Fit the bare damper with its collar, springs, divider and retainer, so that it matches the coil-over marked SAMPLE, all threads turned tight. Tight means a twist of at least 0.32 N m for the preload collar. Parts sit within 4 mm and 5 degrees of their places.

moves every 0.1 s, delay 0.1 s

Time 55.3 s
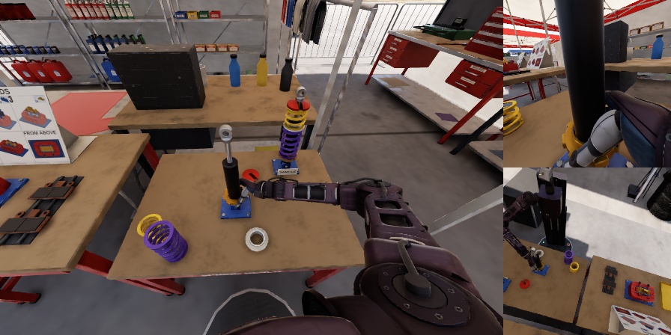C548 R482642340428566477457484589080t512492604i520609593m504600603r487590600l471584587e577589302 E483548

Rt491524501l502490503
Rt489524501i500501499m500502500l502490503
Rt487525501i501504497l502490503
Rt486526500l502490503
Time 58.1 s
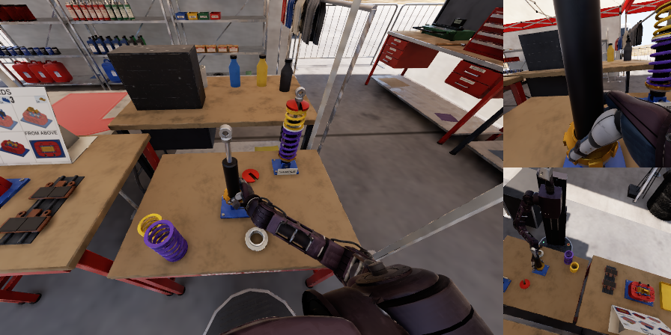C548 R481640341429565526520484597080t510504606i520611591m503604602r491584602l471578591e565621273 E483548

R496509500500508500500e488507491
R497509500500507499500e488507492
R496509500499508499500e485508490
R496509500499511499500
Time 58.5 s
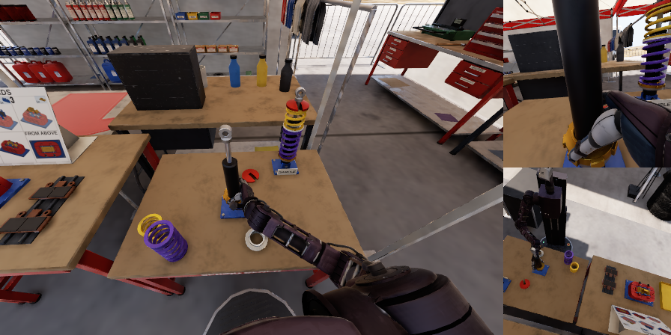C548 R481640341431565531527484595080t509504606i520611591m503604602r491583602l473579590e562623271 E483548

R496509500500510499500
hold
hold
hold
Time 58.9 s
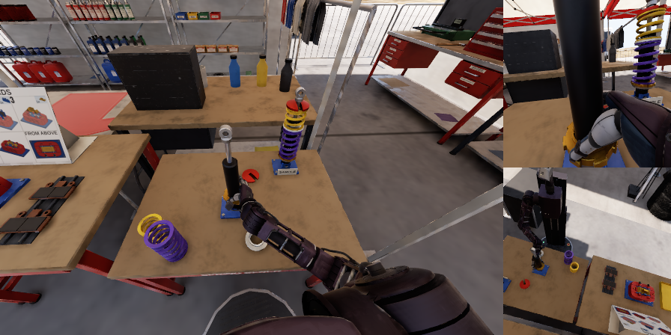C548 R481640342434565537535484592080t509504606i520611591m503604602r490583602l475579590e558625268 E483548

R497509500499503500500
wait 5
Rt497507501r499498500l499496501
Rt500499500r500500499l500499500
Rt500498499i500502498m500502498r500502500l501500500
R498508500t498495499i500504496m500505497r499504500l499501500
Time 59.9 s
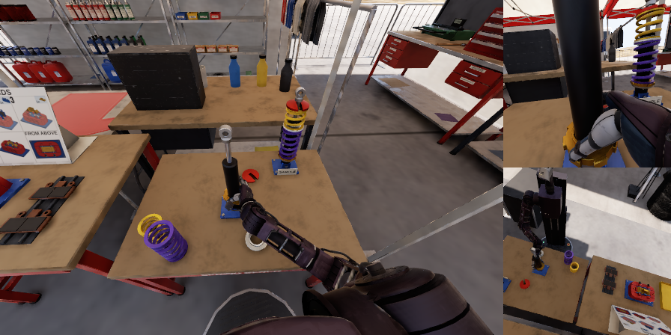C548 R481640341434565537536484592080t510504607i520611591m503604602r491584601l476580590e558625268 E483548

R502506497t497487496i499505494m500506494r498514496l499507497
R508504494t498475490i498497502m500500497r497516495l496519486
R516500490t497470486i498490507m500495499r497517492l497519485
R521494486t497477487i499487510m500494501r499507497l500511491
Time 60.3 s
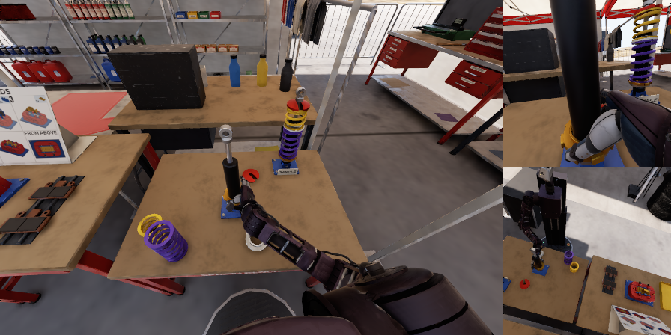C548 R483641340435566537537485592080t513495604i519615587m503608598r490595598l476588586e560625265 E483548

R525491484t501494497i499490507m500495501r500501499l502502498
R525491484t504502503l502498502e528491488
R520493487t506504503i499497501e524491491
R513495491t499503501m500499500l500499501e516493494
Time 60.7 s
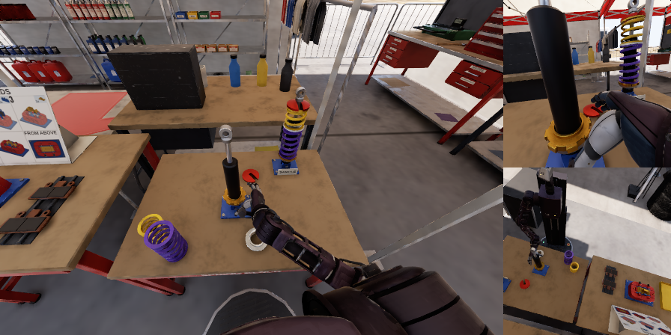C548 R493638334435566538538485591080t512476597i518601597m504602599r489601595l476599577e570623260 E483548

R506497495t499502500i500499500
hold
hold
hold
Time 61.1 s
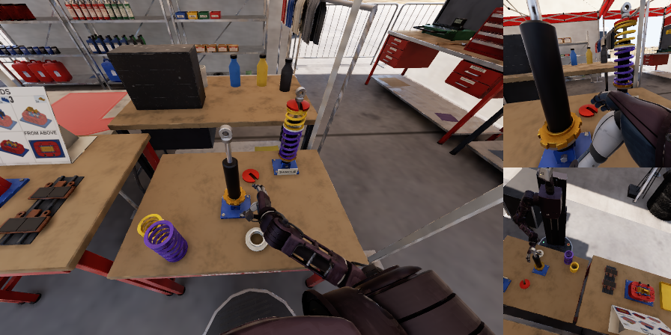C548 R497636331435566538538484591080t513479597i518600597m504601599r489601595l476598578e574621259 E483548

hold
R500501500
R501501501
hold
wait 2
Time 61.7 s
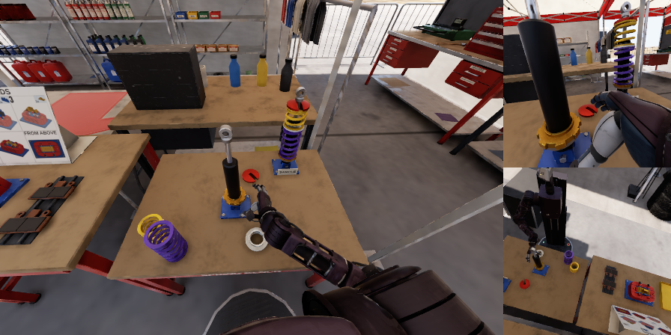C548 R497637332435566538538484591080t513479597i518600597m504601599r489601595l476598578e575621259 E483548

R498500496499501502500t500504502i500496502m500495503r500496503l500495504
R496500491497503505500
R493500485495504509500t500504502i500497502m500495503r500496503l500495504
R491500481493505512500i500498502m500497502r500496503
R489499479491505514500r500497502
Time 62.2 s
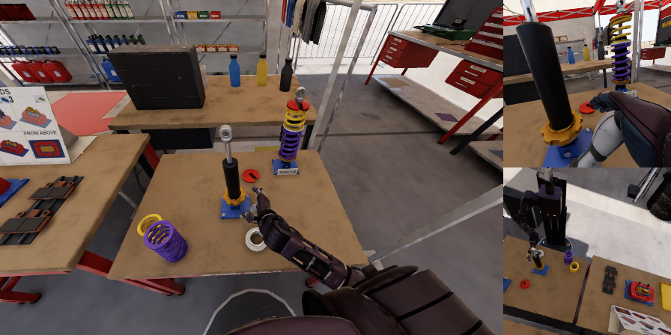C548 R496637328432562538541491591080t513482599i518596599m504596602r489597598l476593582e573622255 E483548

R488499479490505515500i500497502e491505482
R487500480489505515500t500507503i500496502m500496501e491505484
R486500481489504515500t500502501i500498501m500499500
R484500483488503514500t500509503i500495502m500497501
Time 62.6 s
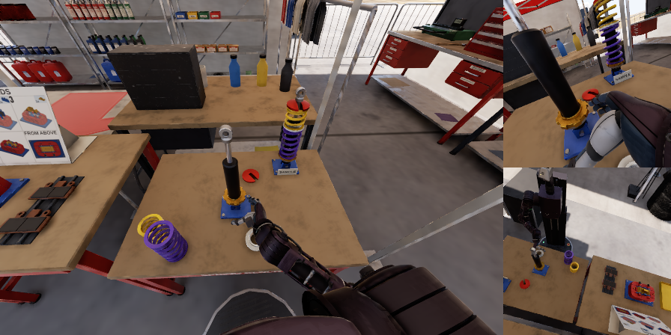C548 R491636320422552535548513587080t513485600i518594602m504594603r489595600l476592583e569625247 E483548

R484500484488502514500t500498500i500501500m500502500
R484501485487502514500
R484501486487502513500
R482501487487501513500t500498499
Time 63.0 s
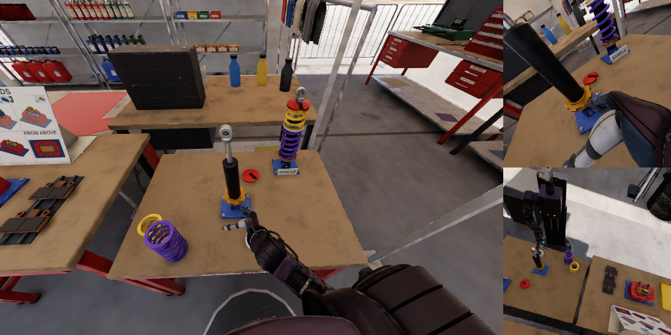C548 R485636313414541530546538580080t513487602i518593602m504593603r489594600l476592583e564627241 E483548

R482500488487500513500e491502499
R481501489486500513500e492502502
R481501490485500512500
R480501491485499511500
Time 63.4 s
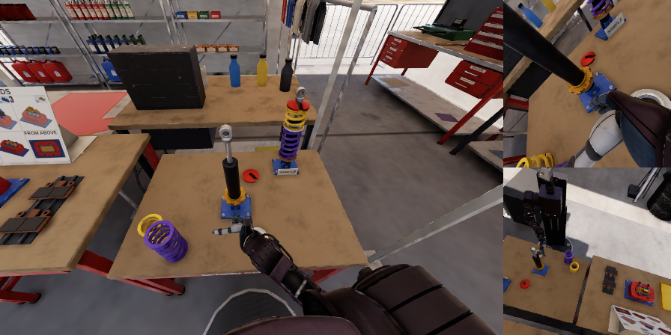C548 R478635307407529524537561570080t513486601i518593602m504594603r489594600l476592583e560628240 E483548

R480501491485498511500
R480501492485498511500
R479501493484498511500
R479501493485497511500e491502511
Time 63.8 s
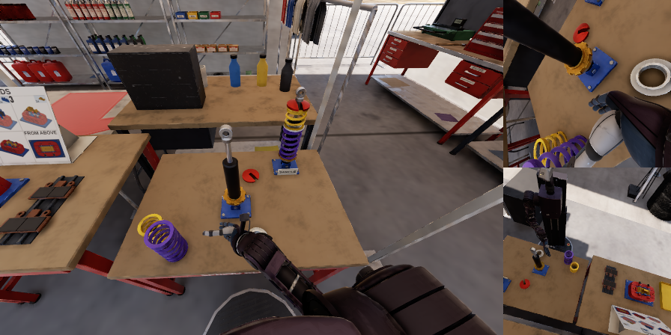C548 R469635303403518518525580555080t513485601i518593602m504594603r489594600l476592583e555629241 E483548

R478500494485496510500e496501517
R479501494484496509500e498500522
R478502495484495509500e495501520
R479502496485495509500e492501515
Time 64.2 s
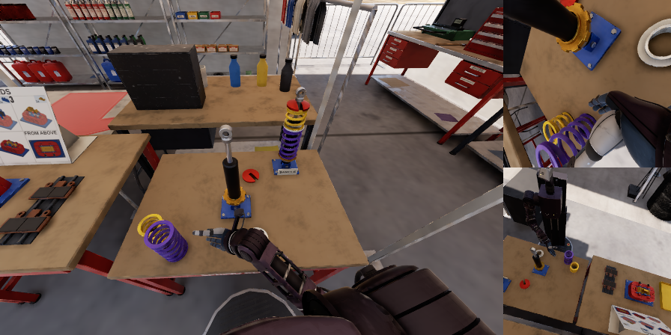C548 R460635300401507510510593535080t513485601i518593602m504594603r489594600l476592583e552630247 E483548

R480501496486495508500
R484500497489496506500
R489500498492497504500
R494500499
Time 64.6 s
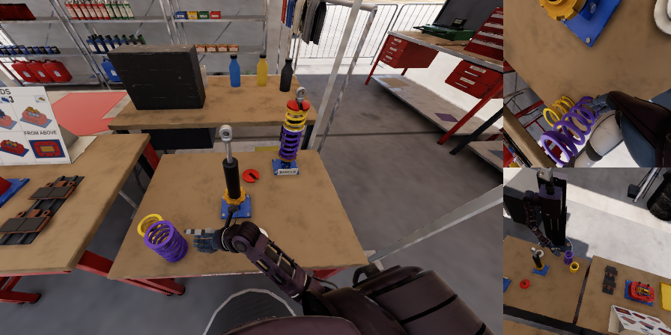C548 R453636298400497503497599516080t513485601i518593602m504594603r489594600l476592583e548630252 E483548

hold
hold
hold
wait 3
R492504500t500501501i500499501m500498501r500498501l500499501
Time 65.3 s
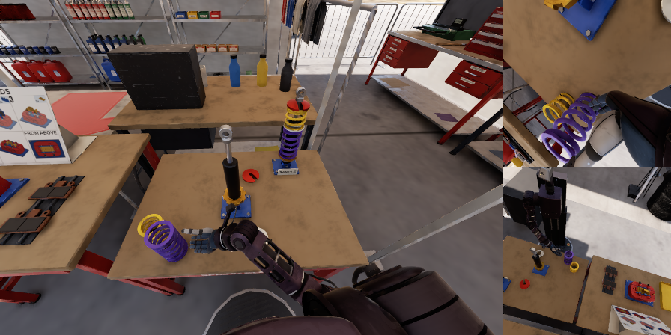C548 R451636298400495502495599513080t513485601i518593602m504594603r489594600l476592583e547630253 E483548

R485507500
R479507500m500499500
R477505501t500501500
R479502500i500499500
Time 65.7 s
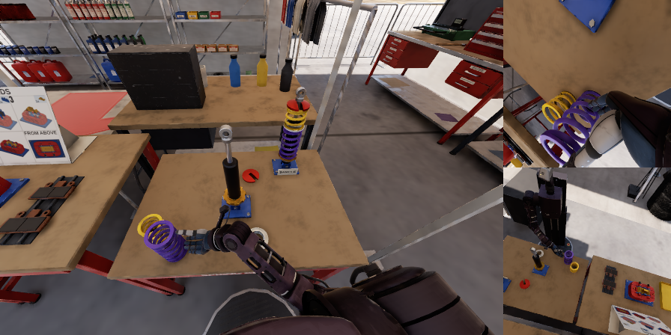C548 R445638298400495502495599513080t513486602i518593603m504592604r489593601l476591584e543631253 E483548

R484501500
R491500500
hold
hold
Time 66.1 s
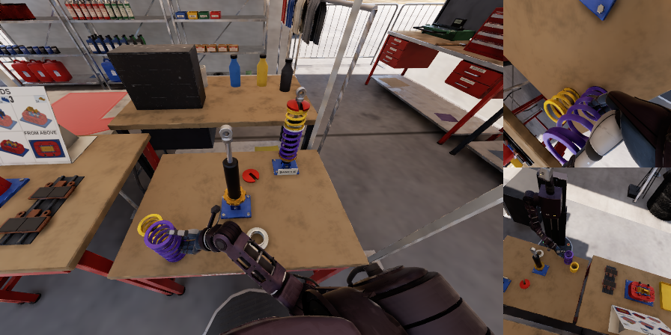C548 R440638298400495502495599513080t513487602i517592603m504593604r489593601l476591584e537631253 E483548

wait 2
Rt499521503i500492503m500491502r500492501
Rt499532504
Rt499538502i500494502
Rt501540496
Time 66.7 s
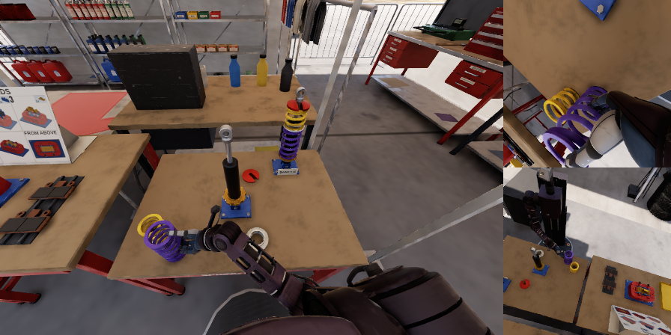C548 R440638298400495502496599513075t512500604i518588604m504587605r489588602l476591584e536631253 E483548

Rt498541495i500492502m500495500r500493501
Rt496542493m500491500r501488502
Rt493541493i500489503m500487500r501485502
Rt493541492m500484500
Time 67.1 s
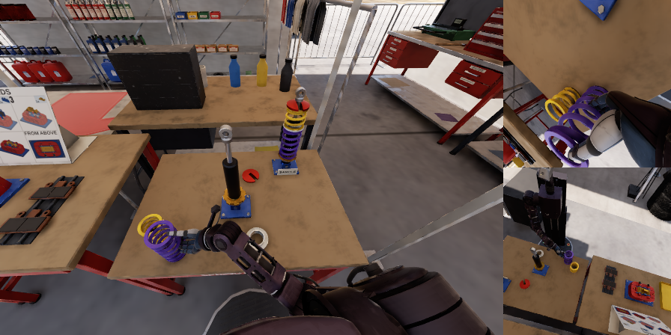C548 R440638298400494502495599513073t511503606i518591603m503588605r489590601l476591584e536631253 E483548

Rt494542492m500482500r501486502
Rm501482500
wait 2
R499496499
R499488499
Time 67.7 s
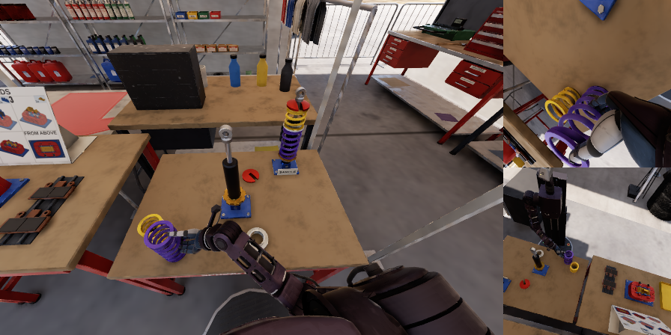C548 R440638298400494502494599513073t509502605i517590604m503587605r489589601l476591584e536631253 E483548

R499476500t502541494m501495501e497499508
R501465501501499500500t505538494i500487503m502490501r501482503e501497520
R504454502500497501500t509535495i500484504m502484501r501478504e508493537
R507446503500495502500t507532495m502483502e513487552
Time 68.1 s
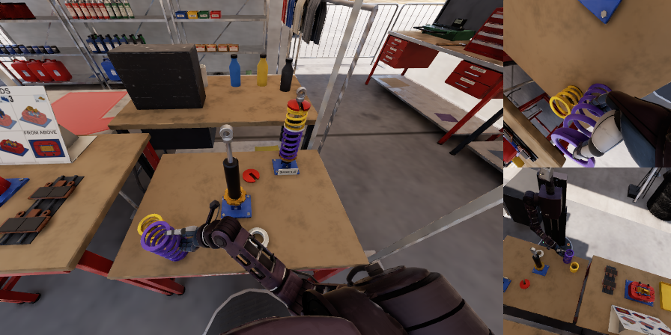C548 R441630298400496502497599513073t507508606i518595602m503592604r489595599l476591584e537630257 E483548

R509441504500493502500t503532495i500481506m501484502e515480563
R511441505500492502500t498533494m501486502r500480503e513475562
R511441505500492502500e512468561
R511440505500492502500e513459562
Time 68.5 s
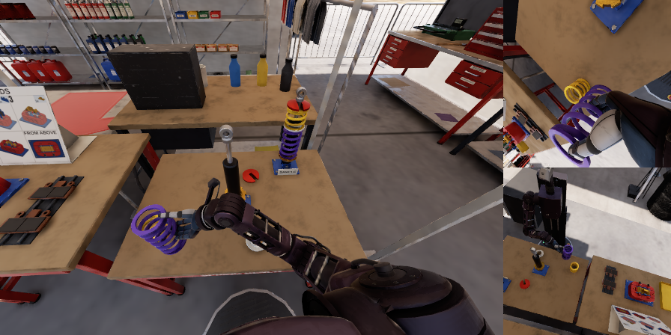C548 R444608300400496494496599512072t512507606i518594602m503590604r489592600l476591584e541623280 E483548

R511441505500492502500e513453558
R512440505500492502500e507457546
R512440505500492503500e498465532
R511440505500491503500e496466527
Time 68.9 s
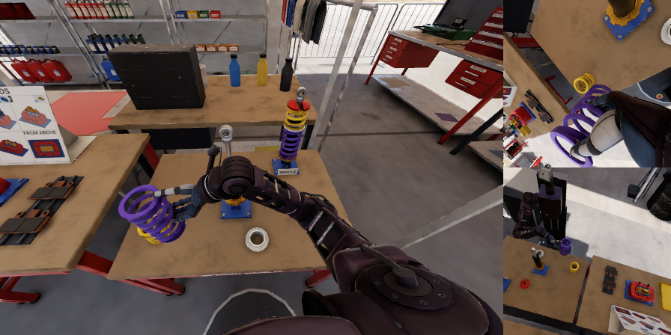C548 R449585302401496483494599512072t510507606i518594602m503591604r489593599l476591584e544605303 E483548

R510441506500491503500e500459528
R511441506500492502500e503454527
R511440504499493502500e509448525
R511440503499493502500e515442521
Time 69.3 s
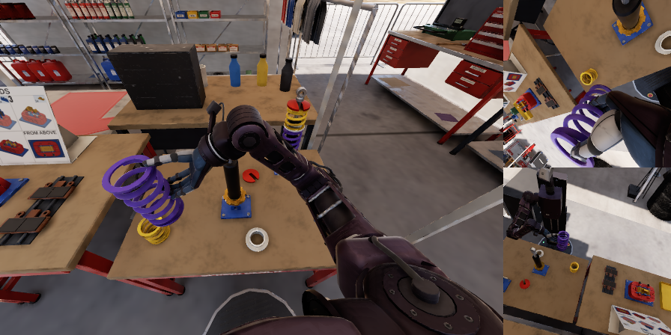C548 R454562304404495472492599511072t509507606i518594602m503591604r489593599l476591584e544588314 E483548

R512441504499493502500e518441515
R513442507500493502500e519443509
R516445511500495502500e522446503
R520449515
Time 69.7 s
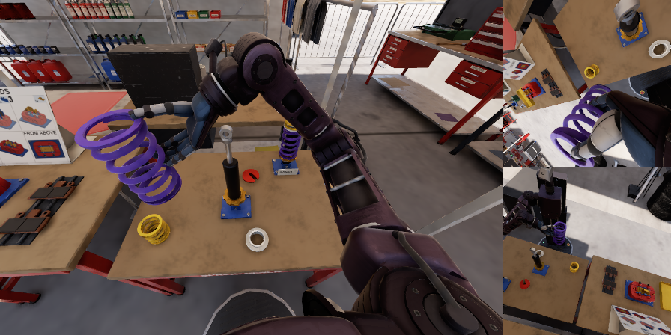C548 R459538307408495462490599510072t509507606i518593602m503590604r489593599l476591584e550563321 E483548

R527457522499503503500e531462492
R532467528499507503500e541463486
R537479534499512503500e547473481
R537492537499515502500e546485478
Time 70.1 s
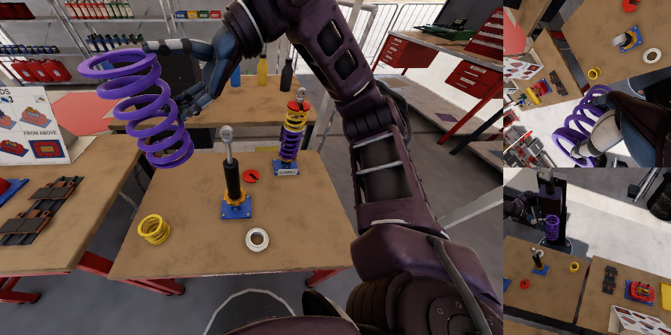C548 R470521316407493464488599509072t509507606i518594602m503591604r489593599l476591584e562546319 E483548

R535503537499517503500e542494478
R532509535499518503500
R527511529500515502500
R521509523500513501500
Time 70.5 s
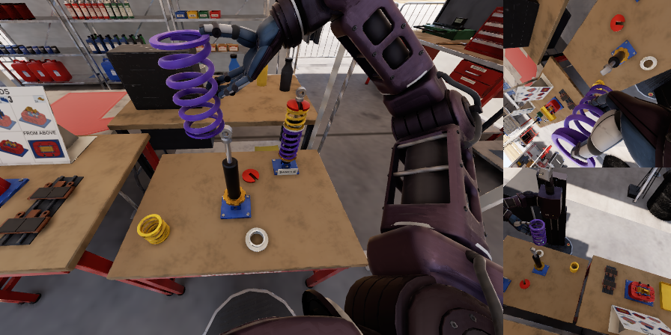C548 R485522333401490487488599511072t508507606i518593602m503590604r489592599l476591584e578542310 E483548

R515506517500510501500
R510503510499507501500
R505501504
hold
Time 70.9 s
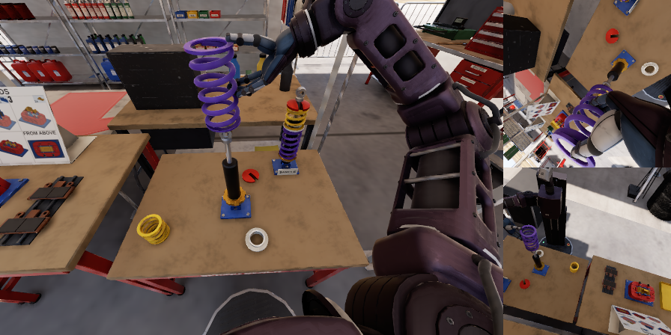C548 R492525342401489501490599513072t508507606i518593602m503590604r489593599l476591584e584544307 E483548

R499497498
R498497498500500502500
hold
hold
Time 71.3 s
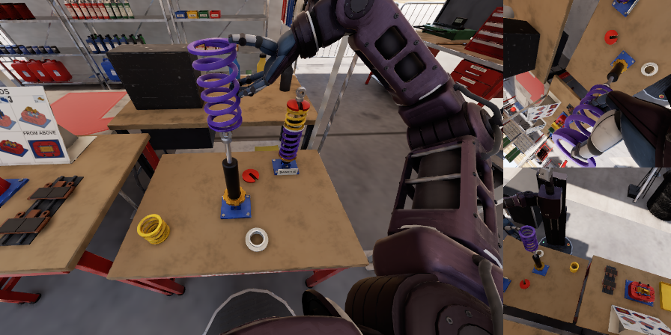C548 R493526343401489502489599513072t508507606i518593603m503590604r489592599l476591584e584544307 E483548

hold
hold
R499497497
R499496496
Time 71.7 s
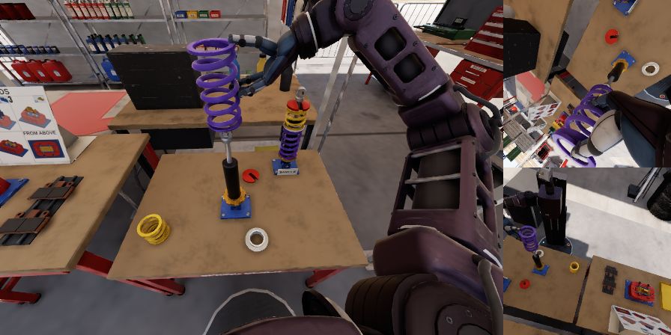C548 R493526343401489502489599513072t508507606i518593602m503590604r489592599l476591584e584545307 E483548

R499495495
hold
hold
hold
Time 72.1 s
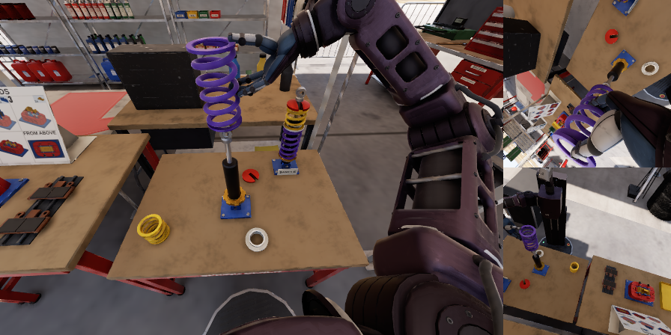C548 R493525342401489502489599513072t508507606i518593602m503590604r489592599l476591584e584544307 E483548

R500500503498500504500
R502506507496500506500
R502521507496500505500
R501537503497500504500
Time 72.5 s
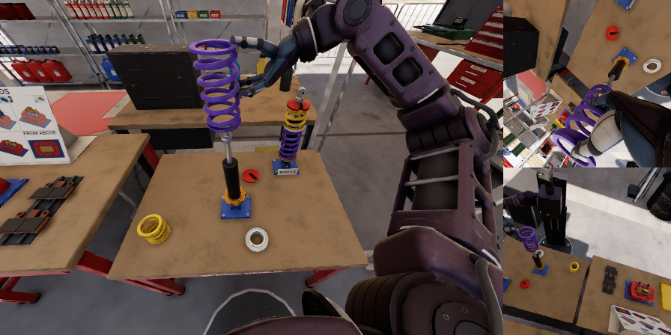C548 R493528344401485503485598510072t508507606i519593602m503590604r489592599l476591584e585546307 E483548

R499548500
R499552498
R499552498e512517489
R499551498
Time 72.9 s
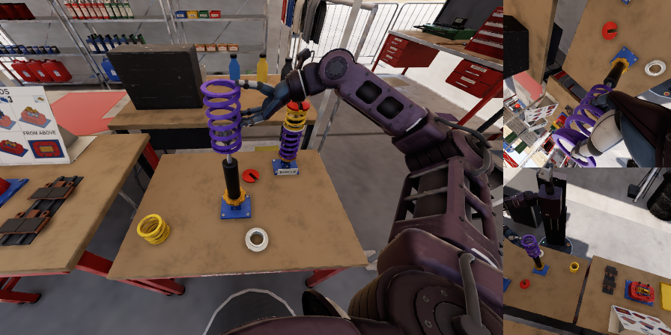C548 R493549345402483503483598508072t508507606i519593602m503590604r489592599l476591584e589555303 E483548

R500544498
R500539498
R499541498
R498544498
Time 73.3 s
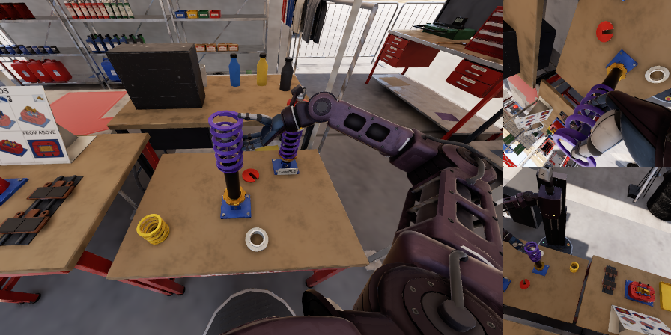C548 R494568345402483503483598509072t508507606i519593602m503590604r489592599l476591584e592561300 E483548

R498540498
R499535498
R499534497
R499537497
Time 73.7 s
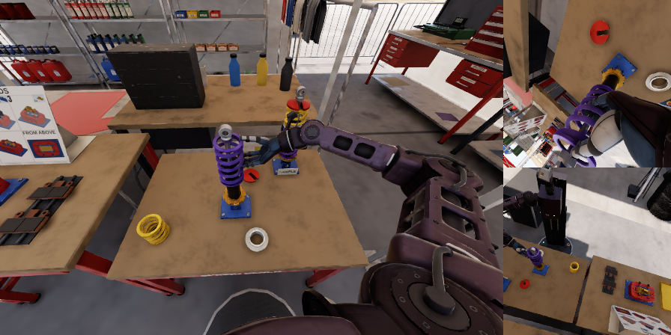C548 R494584346402483503483598509072t508506606i519593603m503588604r489591600l476591584e592568299 E483548

R497547497t503538494m501493502
R496548498499499500500t502540494i498487504r500486502
R497539497t501540494
R497527496t499540494
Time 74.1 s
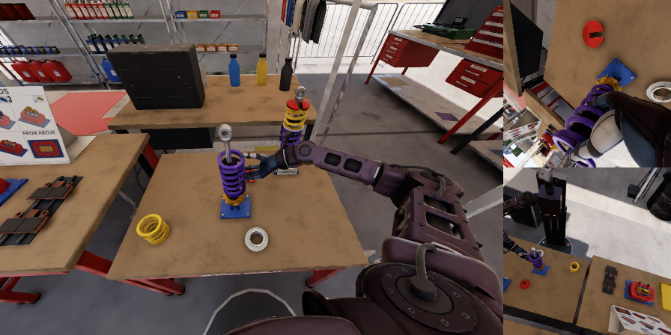C548 R494603346402483503483598509072t509504606i519591603m503586604r489589600l476591584e590575298 E483548

R496518496t498539493i498485504
R496514496t497540493
R497508496
hold
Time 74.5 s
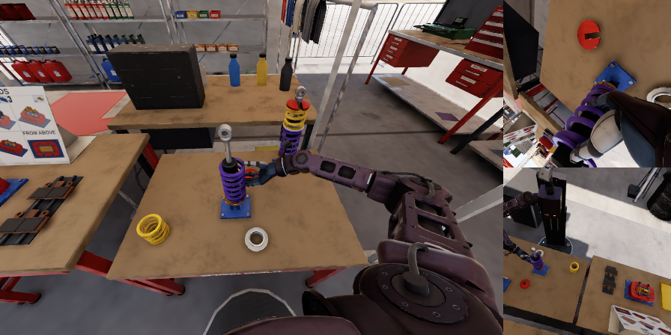C548 R493610346402482503483598509072t508503605i519590604m503585605r489588600l476591584e589580297 E483548

hold
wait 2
R497504496500499499500t501521500i499493502m501497501r500493501
Rt500501500i500501500m500500501r500500501
R497503496499499500500t500499500i500503498m500503500r500503500l500502498
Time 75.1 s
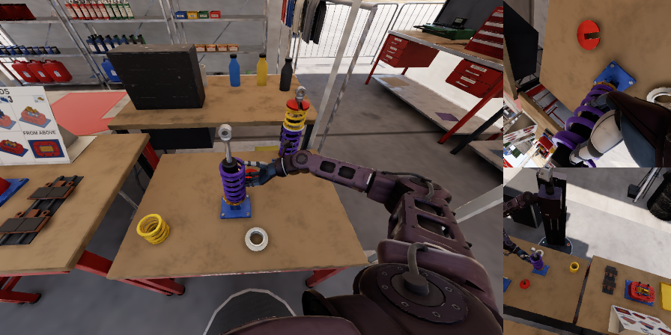C548 R494610346401483503483598509072t508502605i519589604m503584605r489587601l476591584e589580297 E483548

Rt499498500i500505497m500506500r500504500l500504497
R497502497t499493498i500508495m499512497r500509497
Rt502488496i499503498m499513497r500506498l500502499
Rt504487495i499499501m499512497r500503499
